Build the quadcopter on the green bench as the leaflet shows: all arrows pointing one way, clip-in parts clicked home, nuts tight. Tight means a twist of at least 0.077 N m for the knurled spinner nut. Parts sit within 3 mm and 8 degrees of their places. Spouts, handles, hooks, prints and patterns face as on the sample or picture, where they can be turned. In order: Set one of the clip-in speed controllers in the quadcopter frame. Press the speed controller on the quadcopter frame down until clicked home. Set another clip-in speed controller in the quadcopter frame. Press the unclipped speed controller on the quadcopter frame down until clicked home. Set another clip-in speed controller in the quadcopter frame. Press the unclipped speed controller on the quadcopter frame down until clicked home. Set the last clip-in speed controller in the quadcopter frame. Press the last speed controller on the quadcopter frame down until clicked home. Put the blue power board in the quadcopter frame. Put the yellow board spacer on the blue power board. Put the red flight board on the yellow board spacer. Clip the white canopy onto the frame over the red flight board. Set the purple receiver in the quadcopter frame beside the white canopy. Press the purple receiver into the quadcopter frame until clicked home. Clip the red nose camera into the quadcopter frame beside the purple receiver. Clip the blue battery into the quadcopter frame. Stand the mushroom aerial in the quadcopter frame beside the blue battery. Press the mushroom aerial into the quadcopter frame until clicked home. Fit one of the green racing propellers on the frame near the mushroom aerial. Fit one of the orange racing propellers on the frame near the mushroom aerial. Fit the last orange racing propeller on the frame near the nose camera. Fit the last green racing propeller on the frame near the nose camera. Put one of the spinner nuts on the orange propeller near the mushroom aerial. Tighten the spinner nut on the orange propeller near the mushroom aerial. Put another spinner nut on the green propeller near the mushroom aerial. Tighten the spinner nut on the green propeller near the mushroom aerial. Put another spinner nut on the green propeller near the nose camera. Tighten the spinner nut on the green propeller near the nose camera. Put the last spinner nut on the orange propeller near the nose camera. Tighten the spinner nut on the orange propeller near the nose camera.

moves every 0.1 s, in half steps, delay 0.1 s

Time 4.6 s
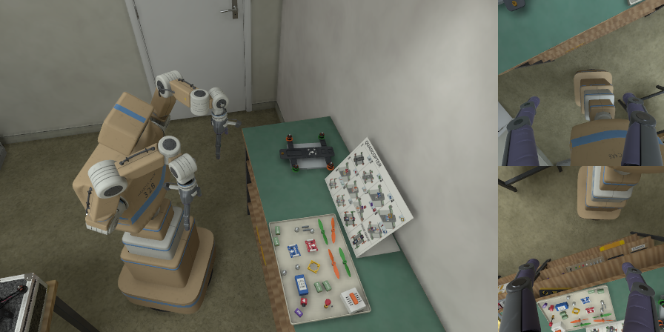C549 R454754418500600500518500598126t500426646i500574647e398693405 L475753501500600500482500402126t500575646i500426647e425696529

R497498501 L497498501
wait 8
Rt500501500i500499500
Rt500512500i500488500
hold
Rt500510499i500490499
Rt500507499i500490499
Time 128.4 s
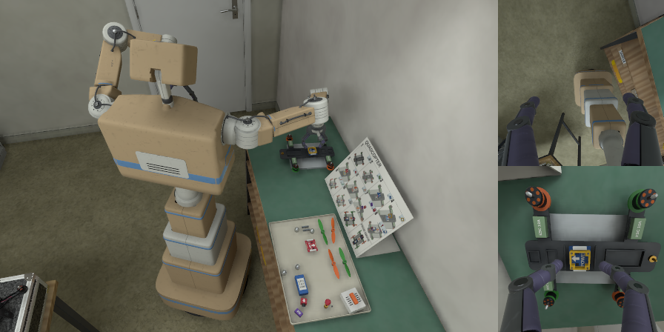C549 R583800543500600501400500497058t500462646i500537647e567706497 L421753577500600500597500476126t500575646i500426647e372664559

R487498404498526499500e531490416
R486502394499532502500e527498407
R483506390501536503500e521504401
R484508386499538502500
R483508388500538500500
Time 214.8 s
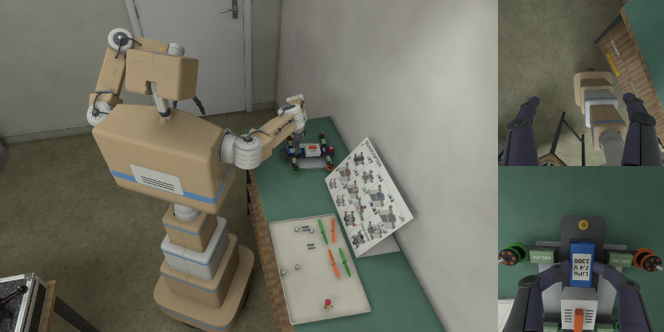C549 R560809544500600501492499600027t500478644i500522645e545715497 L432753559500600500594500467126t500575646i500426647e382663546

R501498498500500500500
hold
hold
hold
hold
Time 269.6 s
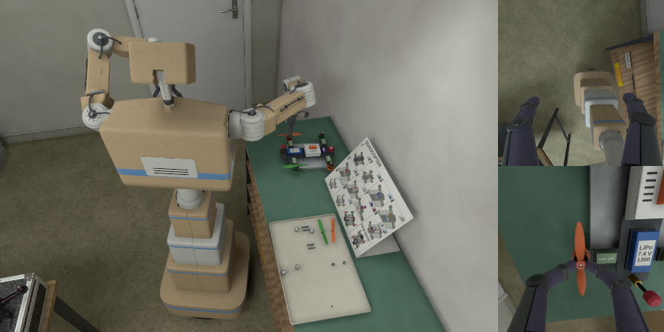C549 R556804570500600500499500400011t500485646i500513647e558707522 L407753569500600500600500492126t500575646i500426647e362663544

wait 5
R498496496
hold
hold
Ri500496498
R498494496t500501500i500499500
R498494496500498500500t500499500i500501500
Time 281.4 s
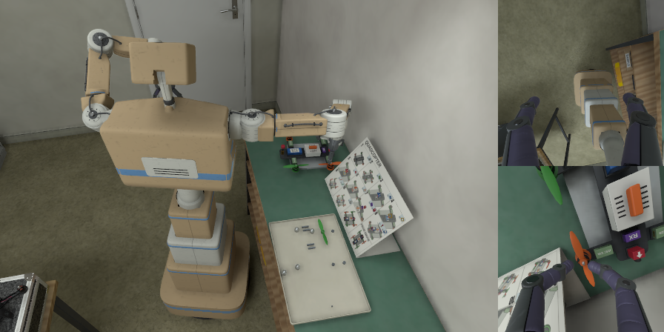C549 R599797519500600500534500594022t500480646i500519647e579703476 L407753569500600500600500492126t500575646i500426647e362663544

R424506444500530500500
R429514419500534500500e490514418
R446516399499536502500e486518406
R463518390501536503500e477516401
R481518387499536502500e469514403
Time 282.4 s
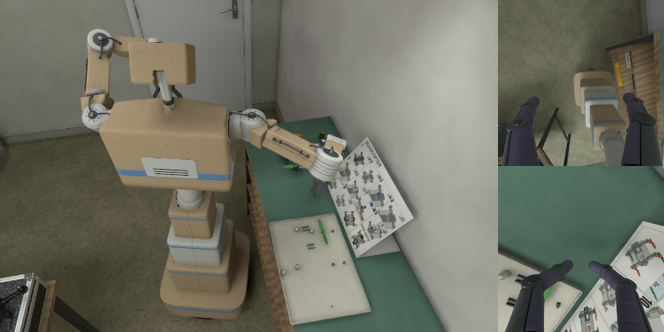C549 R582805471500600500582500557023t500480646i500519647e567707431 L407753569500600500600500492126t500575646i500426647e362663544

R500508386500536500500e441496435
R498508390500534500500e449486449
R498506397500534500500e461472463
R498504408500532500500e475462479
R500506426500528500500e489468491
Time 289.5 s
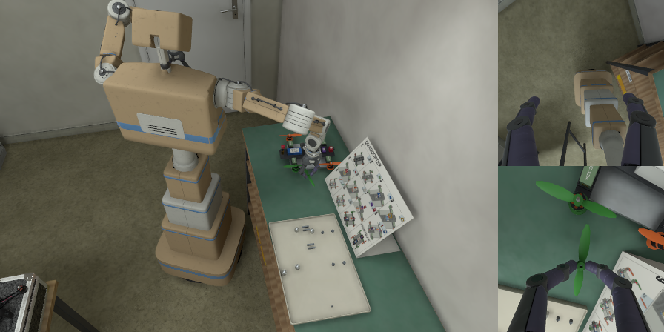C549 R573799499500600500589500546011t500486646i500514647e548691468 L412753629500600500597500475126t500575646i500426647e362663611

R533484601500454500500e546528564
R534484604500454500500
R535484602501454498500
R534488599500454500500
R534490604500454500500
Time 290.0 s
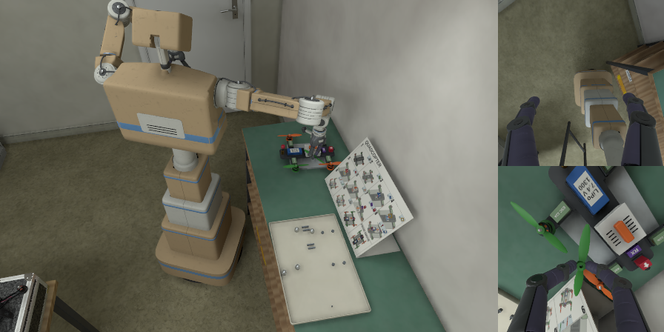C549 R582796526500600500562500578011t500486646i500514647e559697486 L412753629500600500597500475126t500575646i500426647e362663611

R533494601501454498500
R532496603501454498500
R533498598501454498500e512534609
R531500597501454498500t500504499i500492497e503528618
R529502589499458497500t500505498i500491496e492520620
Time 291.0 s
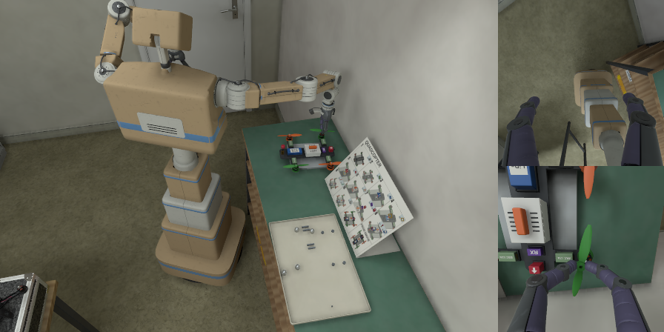C549 R598798572499600500494500600010t500486646i500513646e561709538 L412753629500600500597500475126t500575646i500426647e362663611

hold
R496500495501500498500t500505498
R494496494i500492497
hold
hold
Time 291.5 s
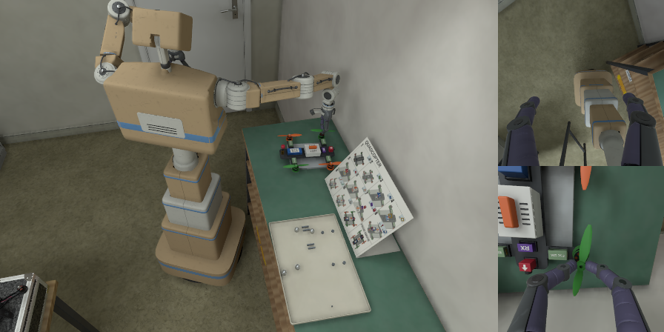C549 R600800573500600500492500600011t500486646i500514647e559711542 L412753629500600500597500475126t500575646i500426647e362663611

hold
R493496496
R491496495
R491496495
hold
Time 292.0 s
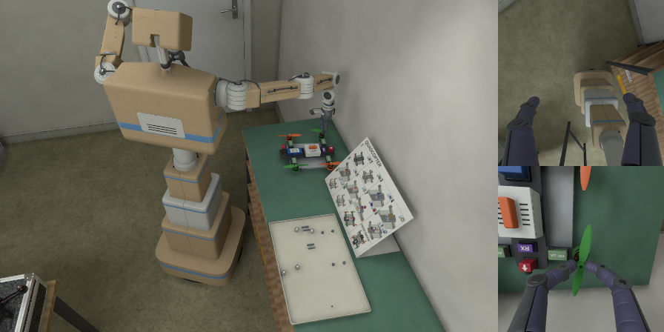C549 R599800573500600500492500600011t500486646i500513647e560711542 L412753629500600500597500475126t500575646i500426647e362663611

hold
hold
R493500496500488500500
R493504496500474500500
R493506496500476500500
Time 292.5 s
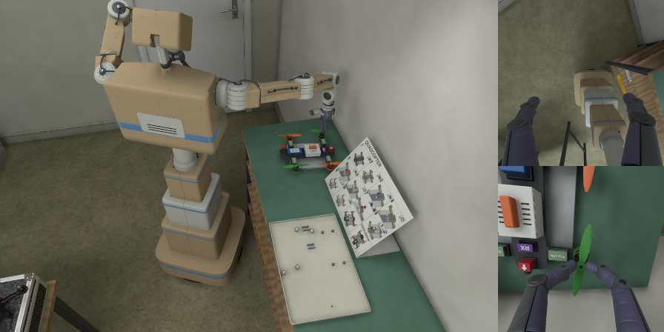C549 R599801573500600500486500599011t500486646i500513647e560711541 L412753629500600500597500475126t500575646i500426647e362663611

R495506497501488498500
R495506497
R495506497
R495506497t500503499i500494498
R495506497
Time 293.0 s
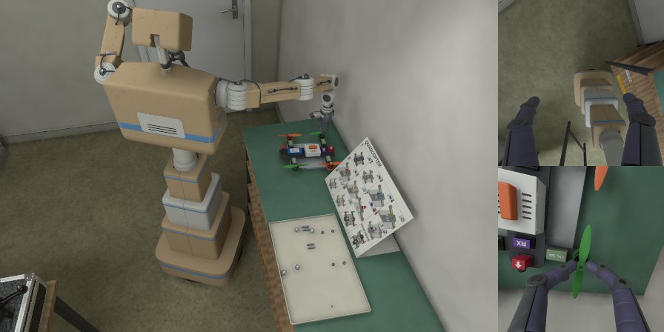C549 R599804573500600500478500598011t500486646i500513647e560712541 L412753629500600500597500475126t500575646i500426647e362663611

R495502497
hold
hold
hold
Ri500495499
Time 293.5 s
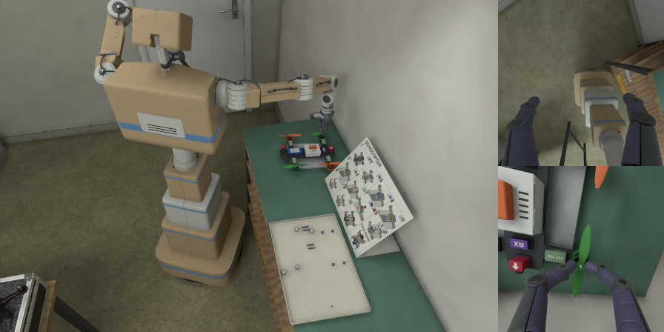C549 R599805573500600500478500598011t500486646i500513647e559713542 L412753629500600500597500475126t500575646i500426647e362663611

Rt500501499i500498499
Rt500499500i500501500
R495492497t500497500i500503500
R493480496t500495500i500505500
R492468493500498500500t500498500i500501500
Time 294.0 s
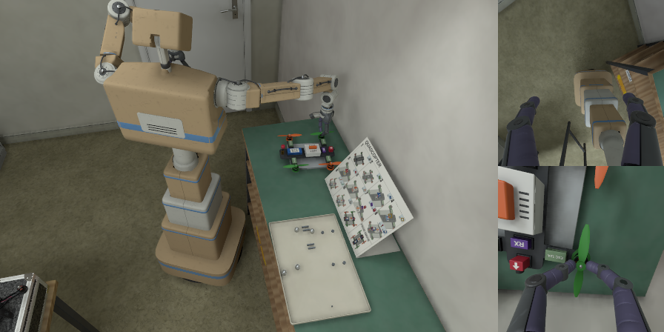C549 R599804573500600500478500598016t500483646i500516647e559713542 L412753629500600500597500475126t500575646i500426647e362663611

R490460485500496500500t500494500i500506500
R487458471500492500500t500496500
R480468447500484500500
R474480426500476500500
R467486406499466502500
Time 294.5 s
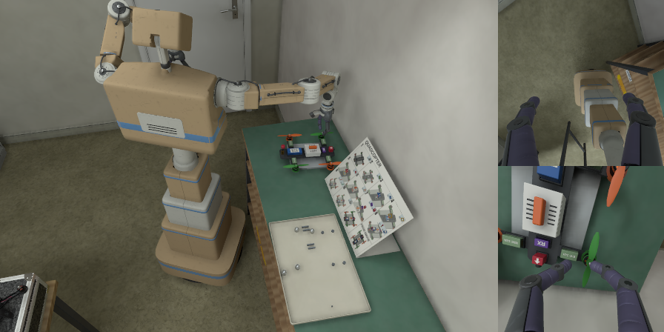C549 R596796565501600500470500595028t500477646i500522647e564707529 L412753629500600500597500475126t500575646i500426647e362663611

R463490397501460503500
R461494393501456503500
R461496389499452502500
R462500392499452502500
R464506393500452500500
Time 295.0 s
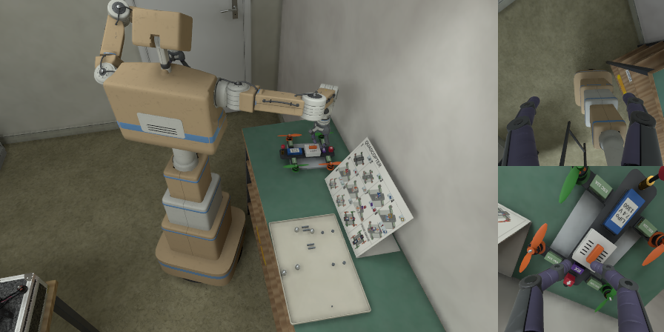C549 R588795538500600500436500577028t500477646i500522647e564703499 L411753629500600500597500475126t500575646i500426647e362663611

R465510394500452500500e468486416
R465510394501452503500
R469512396501454503500
R473512391500454500500
R479510390500452500500e457480442
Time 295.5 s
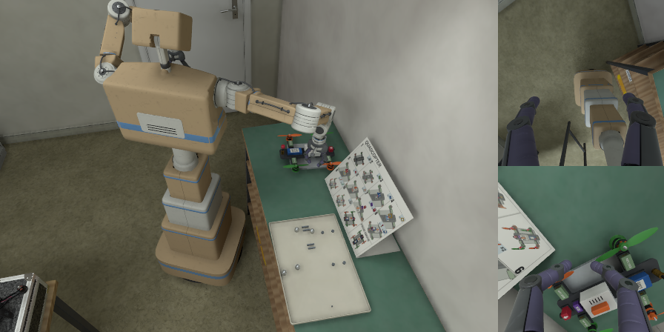C549 R580798510500600500410500543028t500477646i500522647e554697476 L412753629500600500597500475126t500575646i500426647e362663611

R483510390500452500500e459482451
R485510387500452500500e462482459
R484510389500452500500e465482465
R486510390500452500500e470486473
R485510387500450500500e474488478
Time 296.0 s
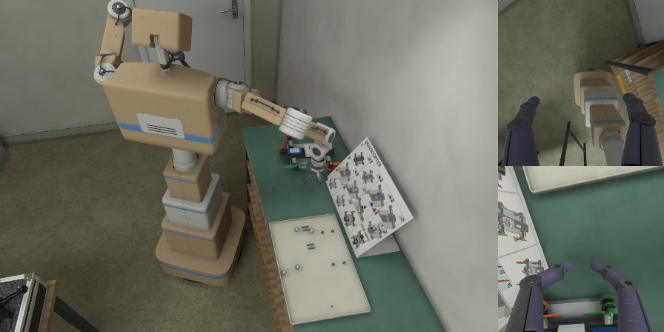C549 R576802482500600500400500501028t500477646i500522647e543692464 L412753629500600500597500475126t500575646i500426647e362663611

R485510387500450500500e478490482
R485508387500450500500e481498484
R485508391501454498500
R486508394499456497500
R486508401498458499500
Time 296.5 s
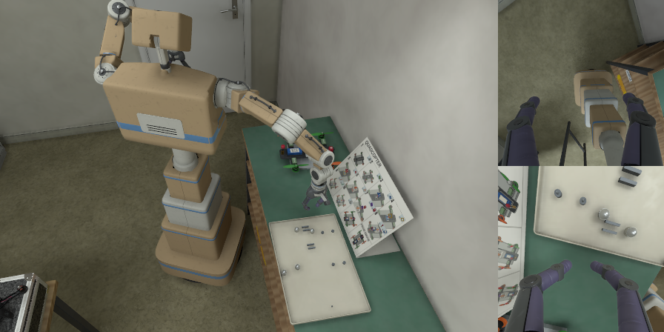C549 R573805453499600501409500460028t500477646i500522647e537691459 L412753629500600500597500475126t500575646i500426647e362663611

R490506415498464499500
R491510432500474500500e495530492
R493512449500482500500e492534490
R493514468e490536489
R494512483498496499500e492526493
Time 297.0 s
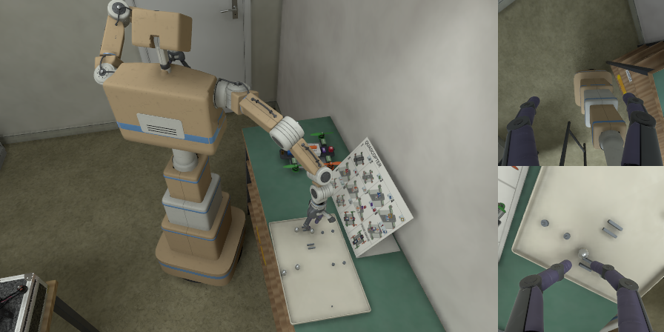C549 R571808434499600500422500438028t500477646i500522647e536697456 L412753629500600500597500475126t500575646i500426647e362664611

R495508492e498516499
Re498510499
hold
hold
R500506500
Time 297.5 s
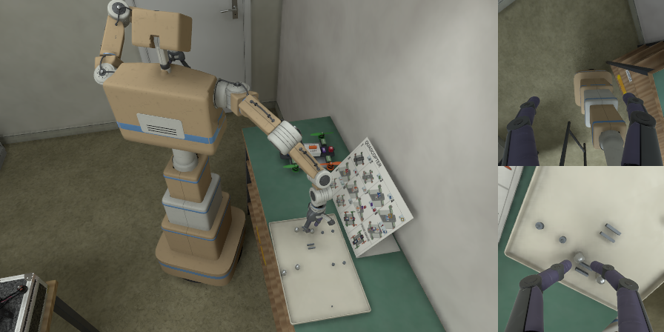C549 R570810433500600500423500437028t500477646i500522647e534701455 L411753629500600500597500475126t500575646i500426647e362664611

R502518501
R501526503
R501526503
R497520501
R496512500t500506500i500494500
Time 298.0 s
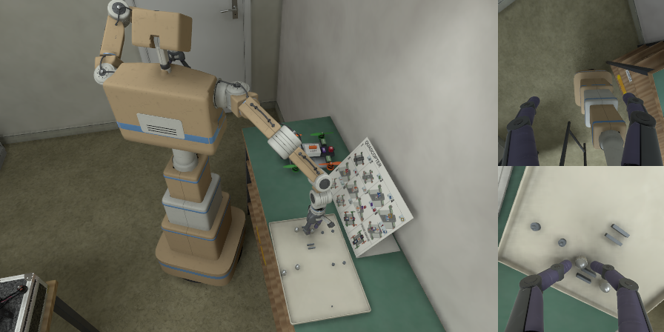C549 R571816434500600500422500437028t500477646i500522647e534706455 L412753629500600500597500475126t500575646i500426647e362663611

R497504498e496520500
R498500499t500506500i500494500e496518500
Rt500506500i500494500
Rt500503500i500497500
Rt500503498i500493497
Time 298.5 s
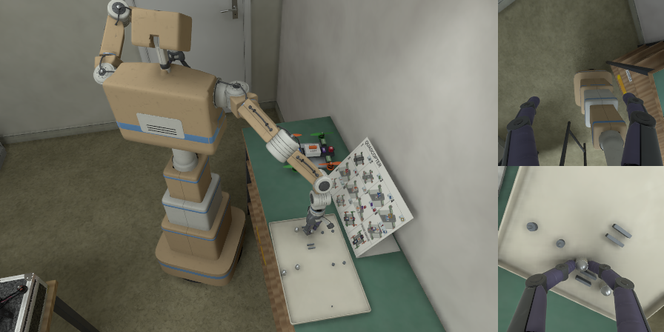C549 R571817433500600500422500437016t500484647i500517648e533710455 L411753629500600500597500475126t500575646i500426647e362663611

Rt500506497i500488495
R497496501t500509496i500485494
R496482502i500487495
R496470507500496500500i500487495e491480492
R495464525500488500500e487474487
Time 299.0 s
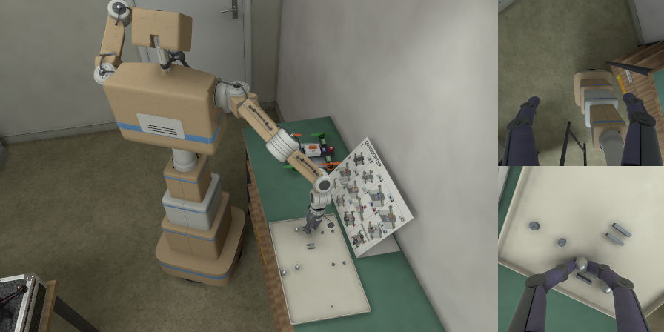C549 R571815434500600499423499437014t500485646i500515647e533709455 L412753629500600500597500475126t500575646i500426647e362663611

R491466546502478501500e486464492
R490468573502468501500e493454496
R487474592500462500500e502450501
R486478603501456498500e509460508
R486476610503448499500e513468510
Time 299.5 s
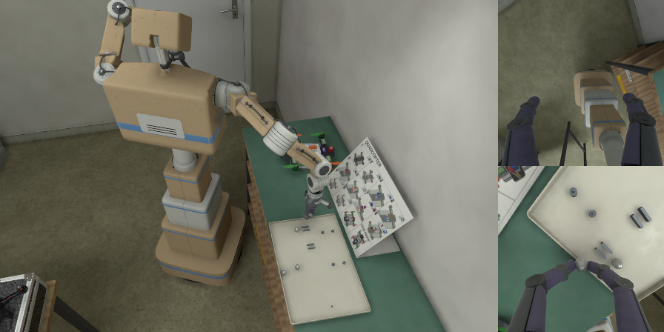C549 R569808451500600499441499419014t500485646i500515647e530699453 L411753628500600500597500475126t500575646i500426647e362663611

R486476610502446501500
R485478607502448501500
R484478609502448501500
R484476609502446501500e536488530
R485476607502446501500e540498535
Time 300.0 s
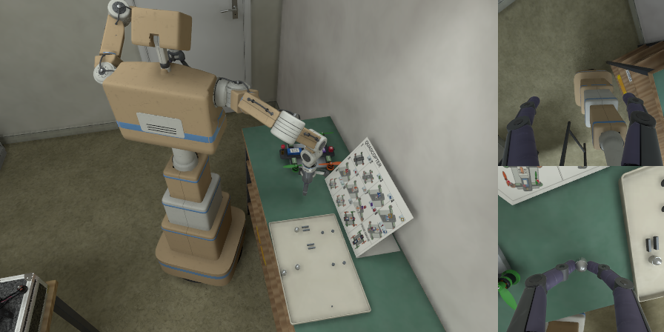C549 R566803480500600499485499401014t500485646i500515647e536691457 L412753629500600500597500475126t500575646i500426647e363663612

R485476607502448501500e545498543
R484474609500446500500e549502547
R485478607500448500500
R487482608502448501500
R485486607502448501500
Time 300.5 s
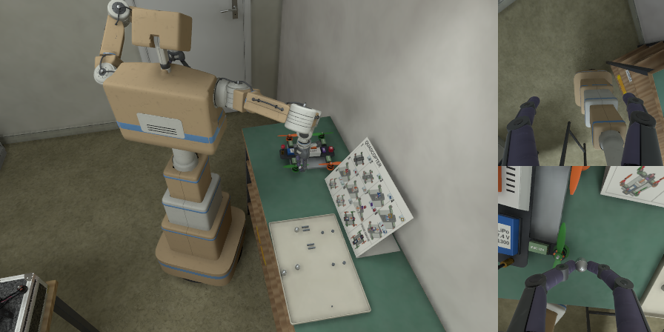C549 R563797509500600500534500406014t500485646i500515646e548691469 L412753629500600500597500475126t500575646i500426647e362663611

R484490609500446500500
R484496609500448500500
R486498610500448500500
R486496610500448500500
R486496610501446498500
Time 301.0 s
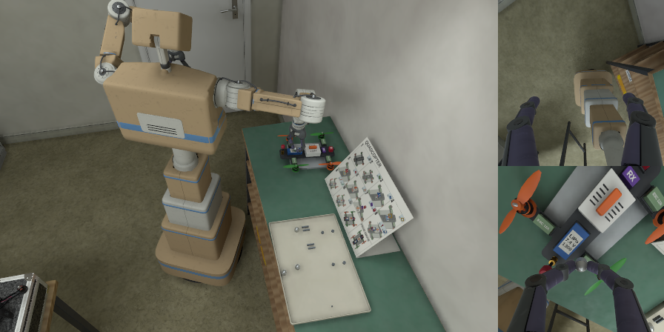C549 R559796538500600499573500432014t500485646i500515647e561698490 L412753629500600500597500475126t500575646i500426647e362663611

R485496607503448499500
R485496596500456500500
R488498583500462500500e505518586
R491502567501472498500
R494504550501480498500
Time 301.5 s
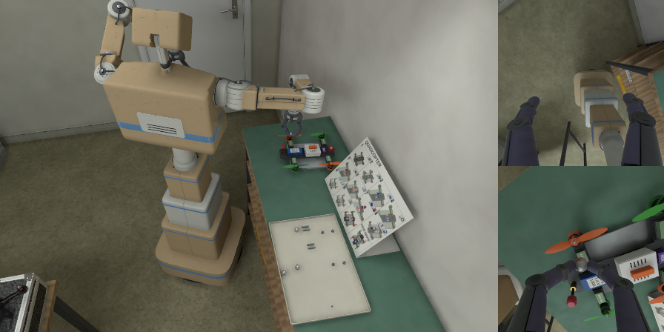C549 R557796564500600500595500468014t500485646i500515646e565707514 L412753629500600500597500475126t500575646i500426647e362663611

R493510528500488500500
R496512514
R497508505
hold
R497496498501500498500
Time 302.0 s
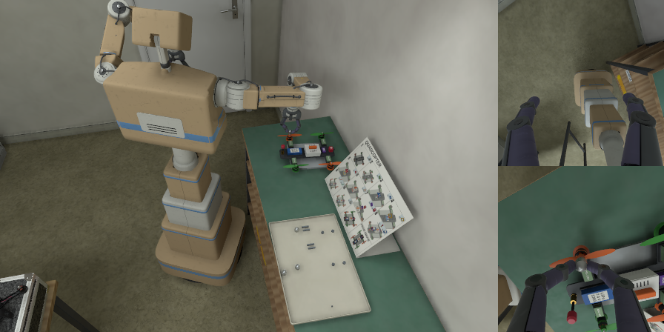C549 R556799570500600499597500475014t500485646i500515646e565709523 L412753629500600500597500475126t500575646i500426647e362663611

hold
hold
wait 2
R501496498
R503496499
hold
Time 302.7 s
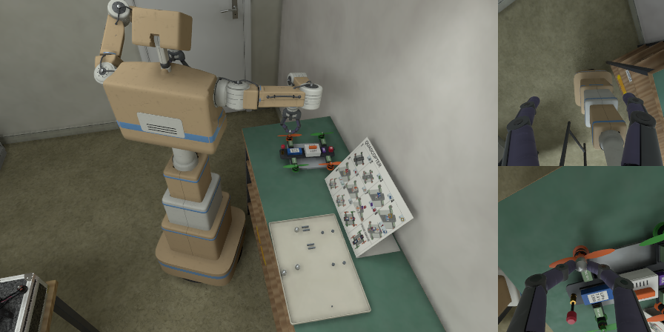C549 R556799570500600500597500475014t500485646i500515646e565709523 L412753629500600500597500475126t500575646i500426647e362663611

hold
hold
R497498498500496500500
R495498497500488500500
R493498496500482500500
R495496497500480500500
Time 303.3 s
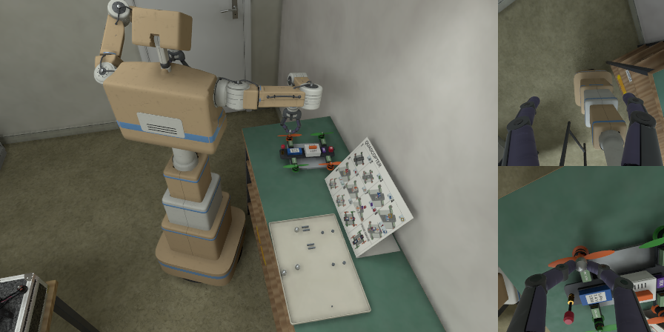C549 R556799570500600500598500480014t500485646i500515646e565709523 L412753629500600500597500475126t500575646i500426647e362663611

R497496498500478500500
R498496499500478500500
R498498499500480500500
R497502498500480500500
R497506498500484500500
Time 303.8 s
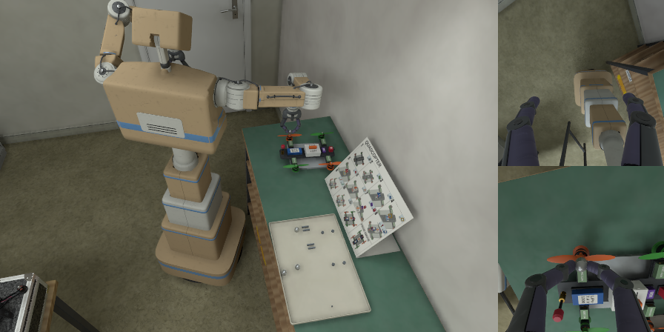C549 R556800570500600500600500499014t500485646i500515646e565709523 L412753629500600500597500475126t500575646i500426647e362663611

R498508499500490500500
R498506499
R497506498
R497504498
hold
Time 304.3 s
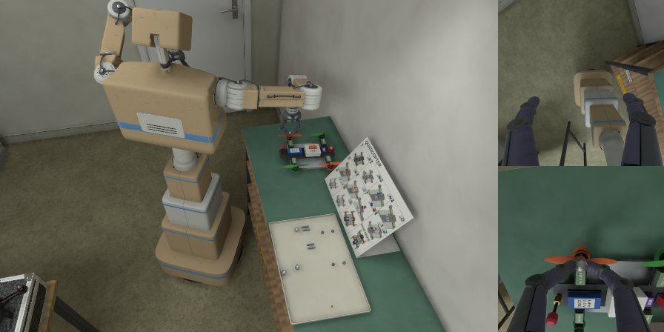C549 R556802570500600499600500505014t500485646i500515646e564710523 L412753629500600500597500475126t500575646i500426647e362663611

R498496499
hold
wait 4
R497498501501548498500
R497498501501594498500
R497498501500616500500
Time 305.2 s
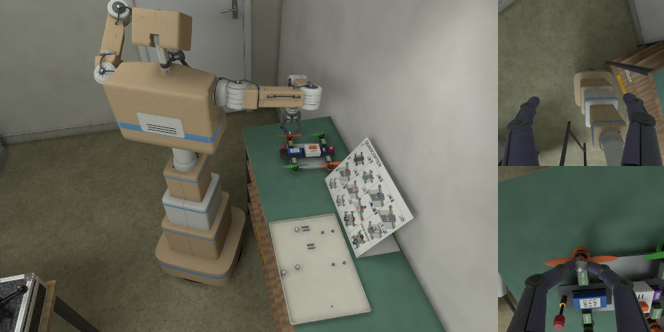C549 R556802570500600500599500484014t500485646i500515646e564710523 L411753629500600500597500475126t500575646i500426647e362663611

R497498501502618501500
R497498501501618498500
R497496501501616498500
R498498499500618500500
R498498499500620500500
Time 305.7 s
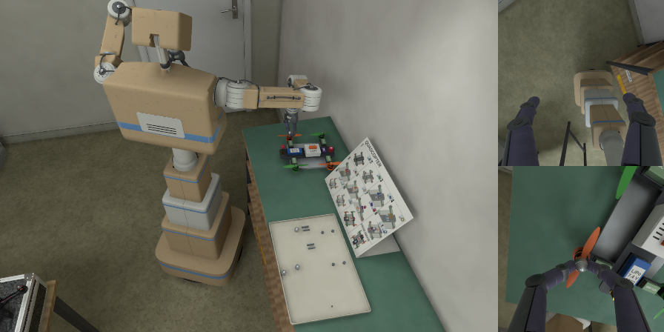C549 R556802570500600500534500406014t500485646i500515646e564711523 L412753629500600500597500475126t500575646i500426647e362663611

R498498499500616500500
R498498499501616498500
R498498499501618498500e500498504
R498498499500616500500
R498498499500620500500
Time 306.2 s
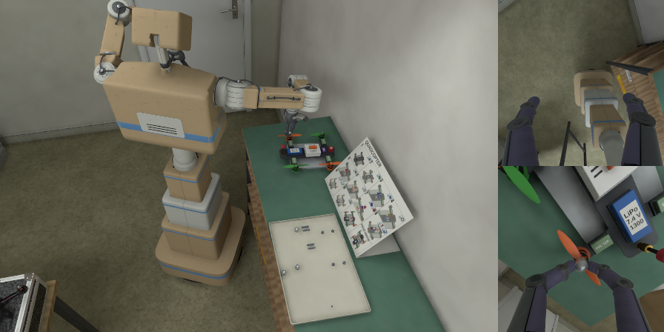C549 R556802571500600500435500424014t500485646i500515646e564712523 L412753629500600500597500475126t500575646i500426647e362663611

R499498497500616500500
R499498497500616500500
R498498499500620500500
R497498498500620500500
R497498498501618498500
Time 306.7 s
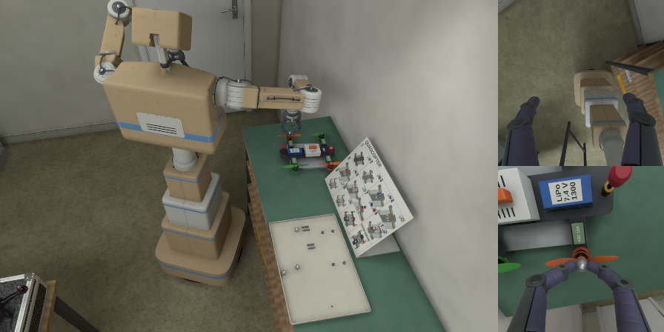C549 R556802570500600500402500519014t500485646i500515646e564712522 L411753629500600500597500475126t500575646i500426647e362663611

R497498498500618500500
R497498498500618500500
R497498498500616500500
R497498498500618500500e501496503
R497498498500618500500
